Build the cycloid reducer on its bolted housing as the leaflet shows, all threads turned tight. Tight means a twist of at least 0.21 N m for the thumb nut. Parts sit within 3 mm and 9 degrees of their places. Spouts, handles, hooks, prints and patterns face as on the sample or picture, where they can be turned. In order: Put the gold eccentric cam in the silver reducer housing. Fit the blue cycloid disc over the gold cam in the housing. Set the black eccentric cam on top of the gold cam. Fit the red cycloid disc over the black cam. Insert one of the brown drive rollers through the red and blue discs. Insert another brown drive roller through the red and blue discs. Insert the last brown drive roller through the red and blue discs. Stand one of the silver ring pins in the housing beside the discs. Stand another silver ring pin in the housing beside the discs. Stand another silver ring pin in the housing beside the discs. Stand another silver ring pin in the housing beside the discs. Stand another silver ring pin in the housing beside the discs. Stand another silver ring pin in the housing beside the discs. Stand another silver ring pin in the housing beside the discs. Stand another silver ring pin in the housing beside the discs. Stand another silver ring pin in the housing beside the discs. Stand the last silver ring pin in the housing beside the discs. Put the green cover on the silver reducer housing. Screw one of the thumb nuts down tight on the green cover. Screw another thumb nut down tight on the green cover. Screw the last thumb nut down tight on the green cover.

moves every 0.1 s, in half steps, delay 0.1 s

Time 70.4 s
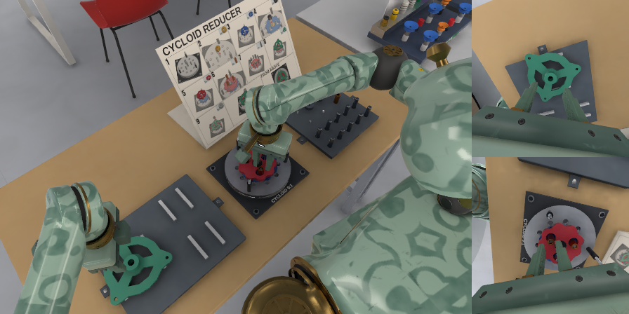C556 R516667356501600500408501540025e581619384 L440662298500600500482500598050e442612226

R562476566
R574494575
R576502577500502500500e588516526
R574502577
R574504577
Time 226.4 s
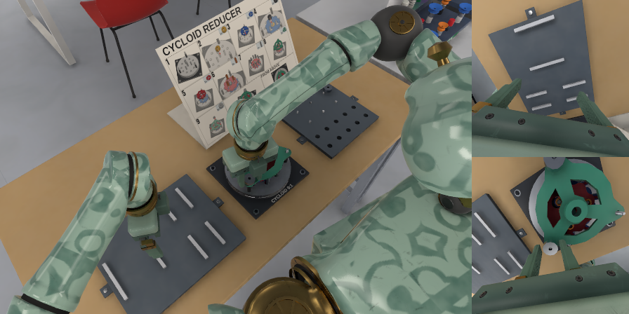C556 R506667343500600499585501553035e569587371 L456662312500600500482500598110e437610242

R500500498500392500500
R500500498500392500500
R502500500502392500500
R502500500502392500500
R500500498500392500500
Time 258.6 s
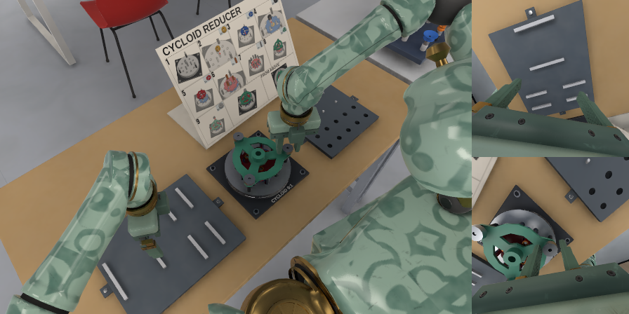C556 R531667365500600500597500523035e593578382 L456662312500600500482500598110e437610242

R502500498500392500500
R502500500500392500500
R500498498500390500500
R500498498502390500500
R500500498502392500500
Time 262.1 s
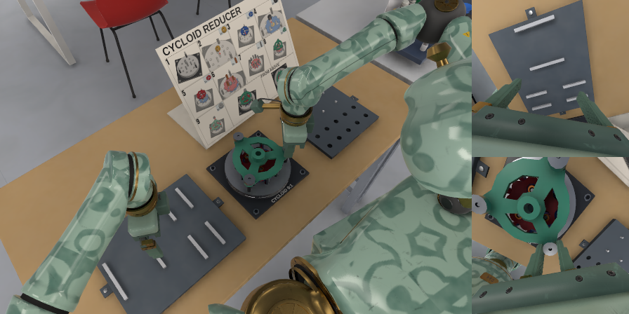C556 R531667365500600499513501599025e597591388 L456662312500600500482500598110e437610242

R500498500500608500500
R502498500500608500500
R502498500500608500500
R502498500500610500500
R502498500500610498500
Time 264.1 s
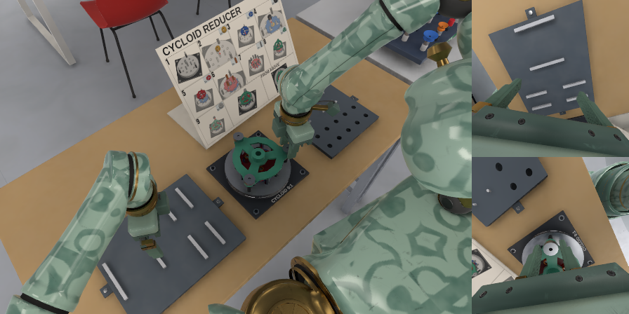C556 R531667365500600500533500406035e582561362 L456662312500600500482500598110e437610242

R502500498500438500500
R500500498500416500500
R500500500500400500500e533540559
R500500500500392500500
R500500500500392500500e537558561
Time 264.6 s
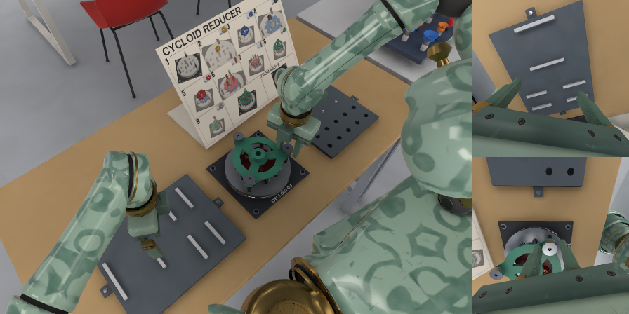C556 R531667365500600500587500451035e587566370 L456662312500600500482500598110e437609242

R500498500500392500500
R502500502500392500500
R502500500500392500500
R500500496500392500500
R500500498500392500500
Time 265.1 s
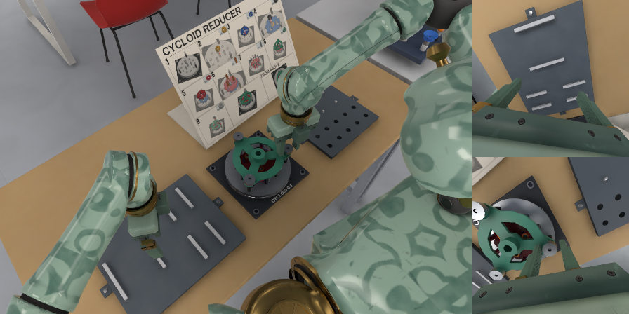C556 R531667365500600500586500551035e594580383 L456662312500600500482500598110e437610242

R500500500500392500500
R500500500500392500500
R502500498500392500500
R502500498500392500500
R500500500500392500500
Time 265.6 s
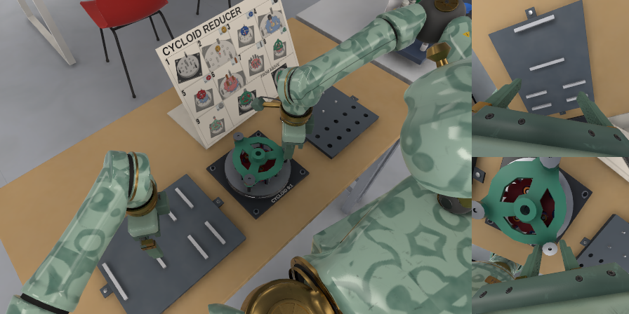C556 R531667365500600499499501600035e597592389 L456662312500600500482500598110e437610242

R500500500502392500500
R500500498502392500500
R500500498500392500500
R500500500500392500500
R502500500500390500500
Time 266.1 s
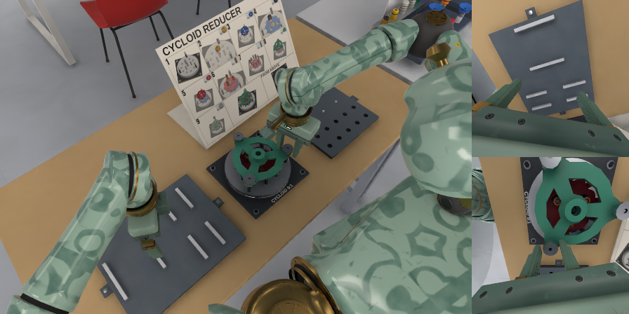C556 R531667365500600500413500550035e598603391 L456662312500600500482500598110e437610242

R502500498500390500500
R500498498500392500500
R500498498500392500500
R500500498500392500500e500546498
R500500500500394500486
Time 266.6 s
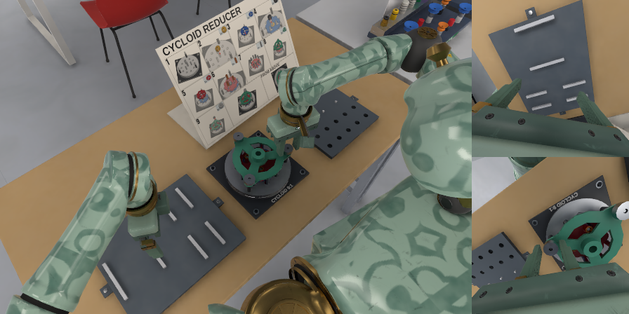C556 R531667365500600499414500450035e599614392 L456662312500600500482500598110e437610242

R500500500500408500500
R502500498500432500500
R502500500500486502500
R502500500500540500500
R502500500500580500493
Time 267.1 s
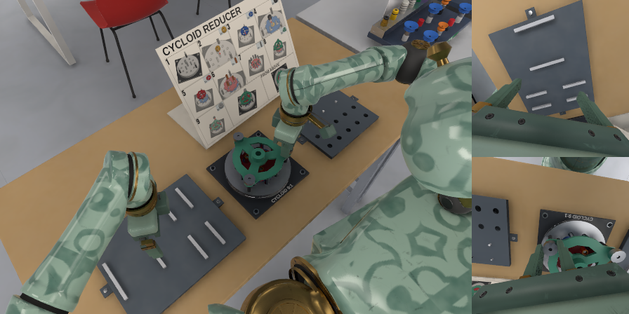C556 R531667365500600499450499414027e598621391 L456662312500600500482500598110e437609242

R502500500500602500500
R502500500500610498504
R502500500500612498500e496464500
R502500500500612498500
R502500500500610500500
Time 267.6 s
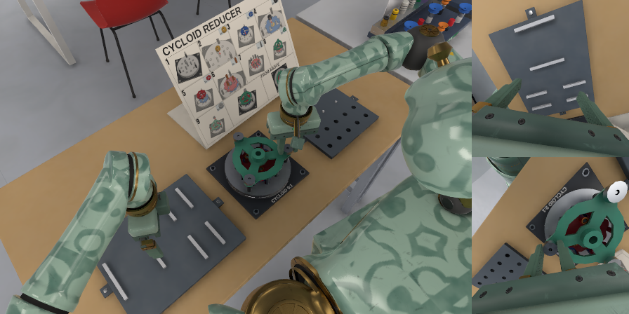C556 R531667365500600499400500493027e599612392 L456662312500600500482500598110e437609242

R502500500502610498500
R502500500500610498500
R502500500500610500500
R502500500500608500500
R502500500500608498500
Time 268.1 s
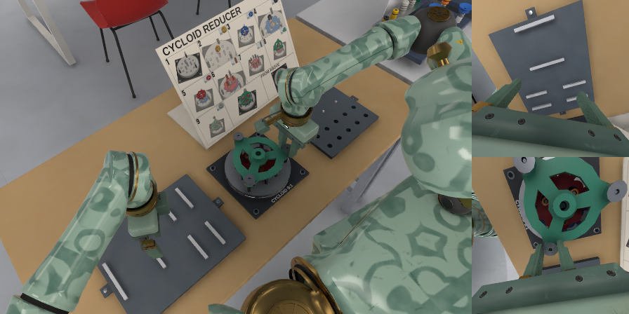C556 R531667365500600500444500583027e598601391 L456662312500600500482500598110e437610242

R502500500500610498500
R502500500500610500500
R502500500500608500500
R502500500500608500500
R502500500500610500500
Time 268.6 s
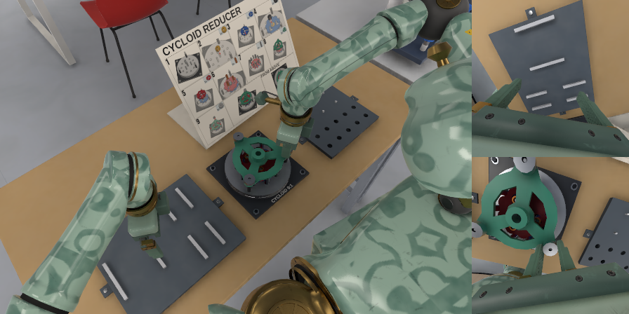C556 R531667365500600500544500590027e596589387 L456662312500600500482500598110e437610242

R502500500500610500500
R502500500500608500500
R502500500500608500500
R502500500500608500500
R502498500500608498500
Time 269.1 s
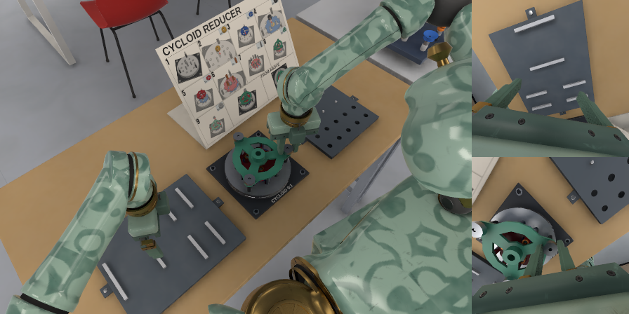C556 R531668365500600500600500507027e593578382 L456662312500600500482500598110e437610242

R502498500500610498500
R502498500500610500500
R502498500500604500500e476458456
R502498498500588500500e471458447
R502498498500568498510e463458437
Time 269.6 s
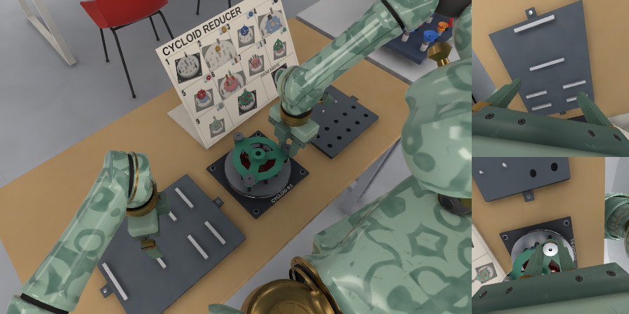C556 R531668365500600499558499419027e587567372 L456662312500600500482500598110e437609242

R502498500502542498508
R500498500502522500500
R500498500
hold
hold
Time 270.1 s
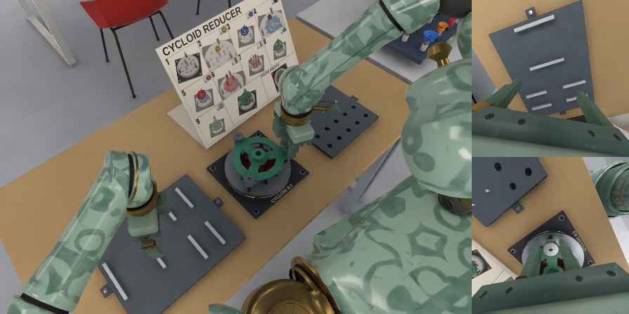C556 R531668365500600500532500405035e582561362 L456662312500600500482500598110e437610242

hold
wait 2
R502500498500472500500e502504504
R502500498500442500500
R502500498500418500500
R500500500500400500500e531540559
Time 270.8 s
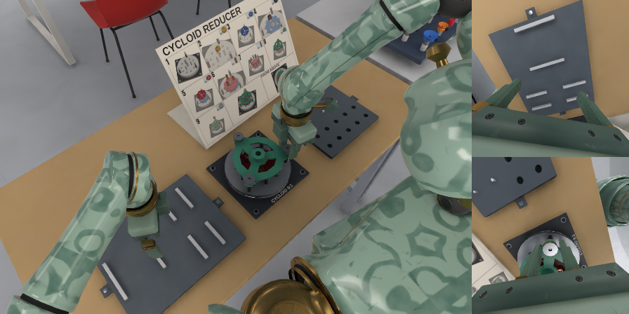C556 R531668365500600500552500415035e583562364 L456662312500600500482500598110e437610242

R500500500500392500500e538552568
R500500500500392500500e537560563
R500500500500394500500
R500500500500392500500
R500500498500392500500
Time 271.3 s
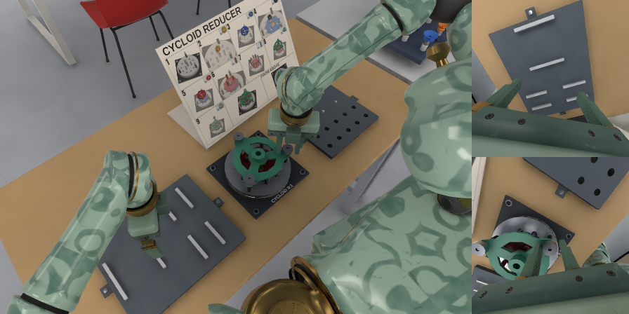C556 R531668365500600499600500499035e592575379 L456662312500600500482500598110e437610242

R502500498500392500500
R502500500500392500500
R500500500500392500500
R500500498500392500500
R500500498500392500500
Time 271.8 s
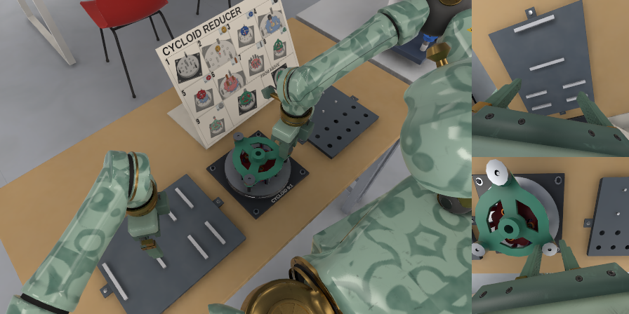C556 R531668365500600500551500586035e596588387 L456662312500600500482500598110e437610242

R500500498500392500500
R500500500500392500500
R502500500500392500500
R502500498500392502500
R500500498500390502500
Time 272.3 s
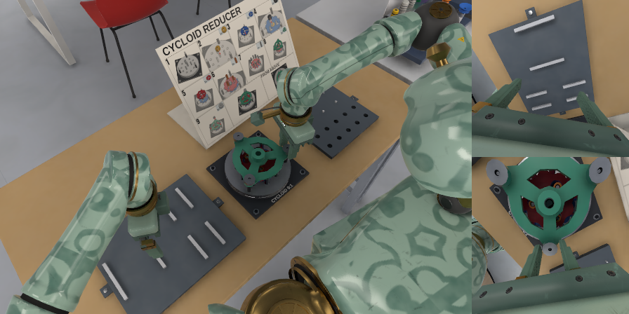C556 R531668365501600499451501587035e598599390 L456662312500600500482500598110e437610242

R500498500502390500500
R500498500502392500500
R500500498500392500500
R502500498500392500500
R502500500500392500500
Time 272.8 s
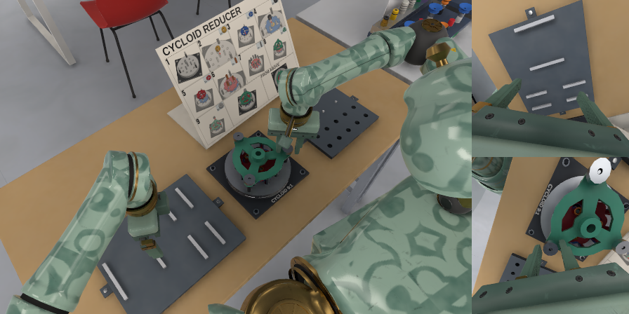C556 R531667365500600499400500501035e599610392 L456662312500600500482500598110e437610242

R500500500500392500500
R500500498500394500487e496544496
R500500498502410500500
R500500500500436500500
R502500500500486500500
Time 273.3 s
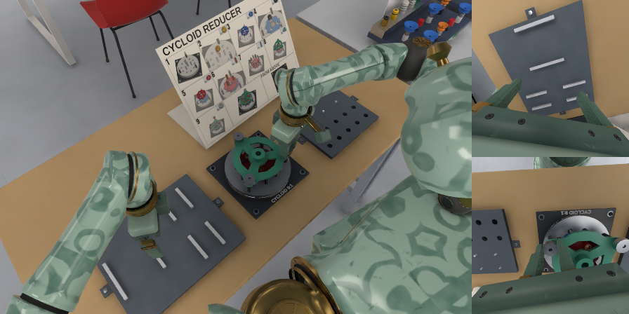C556 R531667365500600500444500417026e598620391 L456662312500600500482500598110e437609242

R502500500500538500500
R502500500500578500495
R502500500500600500500
R502500500500610500500
R502500500500612500500
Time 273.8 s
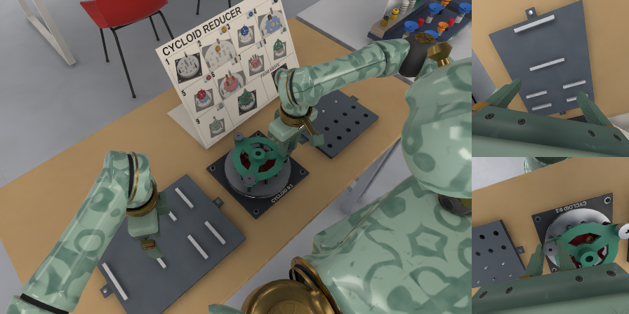C556 R531667365500600499417500445025e599616392 L456662312500600500482500598110e437609242

R502500500500612500500
R502500500500612500500e498466498
R502500500500612500500
R502500500500610498500
R502500500500610498500
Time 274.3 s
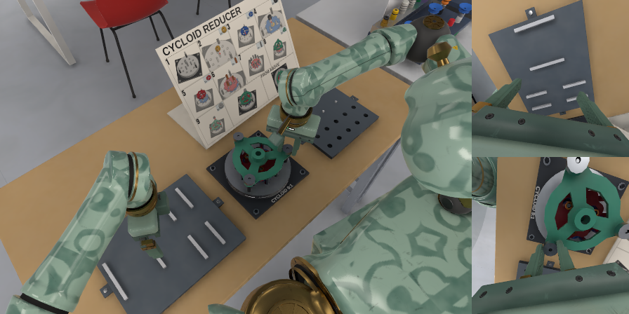C556 R531668365500600500411500545025e598605391 L456662312500600500482500598110e437609242

R502500500500612500500
R502500500500612500500
R502500500500610500500
R502500500500610500500
R502500500498610500500
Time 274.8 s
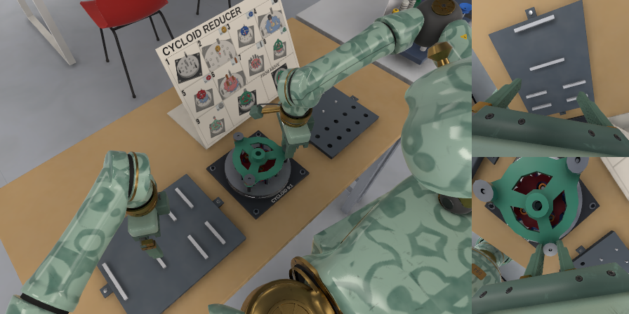C556 R531668365500600500495500600025e597594389 L456662312500600500482500598110e437609242

R502500500498610500500
R502500500500608498500
R502500500500608498500
R502500498500610500500
R502500498500610500500
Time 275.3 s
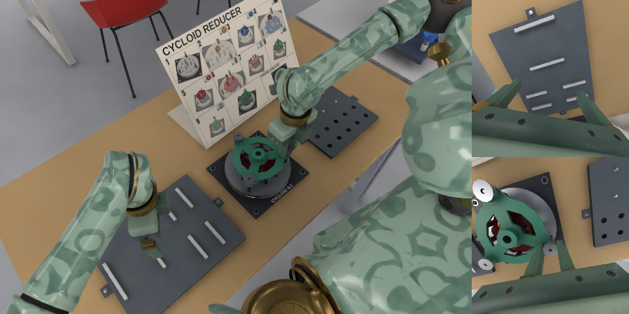C556 R531668365500600500584500555025e594583384 L456662312500600500482500598110e437609242

R502498498500608500500
R502498498500608500500
R502498498500608500500
R502498498500608500500e478456458
R502498498500606500500
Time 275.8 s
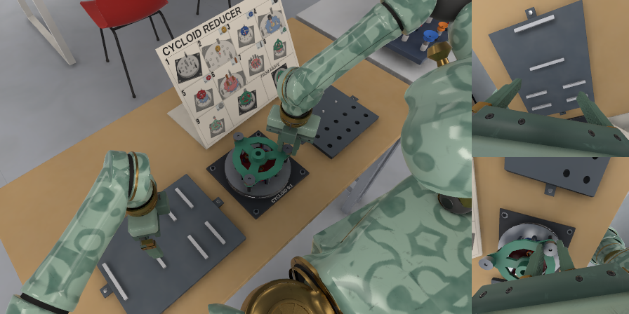C556 R531668365500600500589500454025e590571376 L456662312500600500482500598110e437609242

R502498498500586498500e468462449
R502498498500564498510e463460439
R502498500500540500500
R500496502502520500500
R500498500500508500500
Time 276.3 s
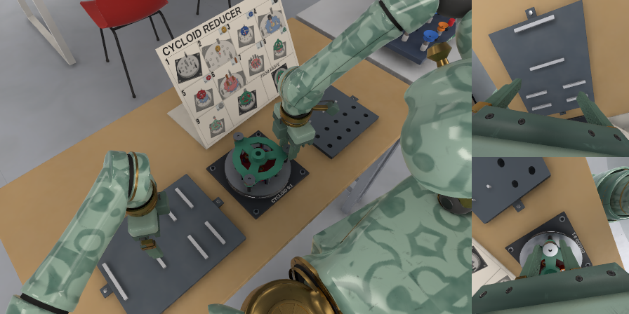C556 R531668365500600500536500407035e583562363 L456662312500600500482500598110e437610242

hold
hold
hold
R500500500500480500500e500502502
R500500500500456500500
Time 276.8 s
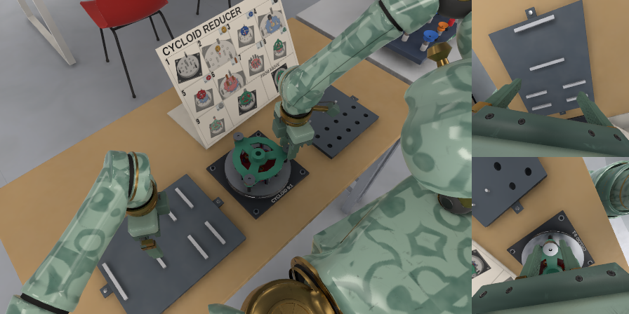C556 R531668365500600500535500406035e582561362 L456662312500600500482500598110e437610242

R502500498500426500500
R502500498500402500500e529534553
R502500500500394500500e535546561
R500500500502392500500e538558566
R500500500502392500500
